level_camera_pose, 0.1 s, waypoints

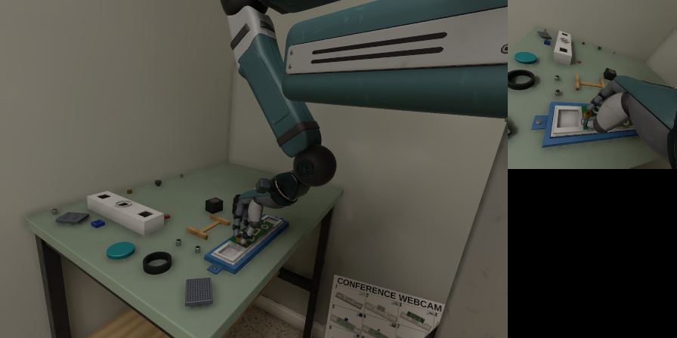R -8 295 513, -29 95 -13, -47 -2 88, 6, tips 14 31 124, 16 60 125, 6 44 70. Base. Camera 1133, 2 26 96, 100 -8 0
R498574378471595487453498588006t500500500i500500500m500500500 B500500500

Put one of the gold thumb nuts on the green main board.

R498574378497600499422498562006t499500500
